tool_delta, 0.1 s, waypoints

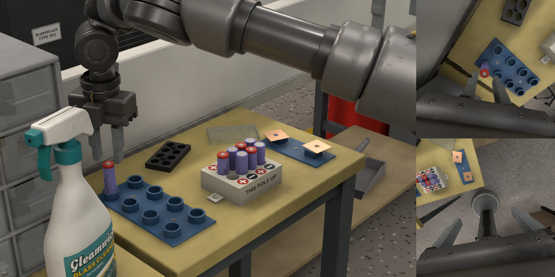R 341 372 1200, 0 100 0, 74 0 67, 110. L -192 580 1067, 0 100 0, 95 0 -32, 32. Camera 681, -1 46 89, 100 2 0

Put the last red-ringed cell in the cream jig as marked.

R500500500 L498497500501500499500
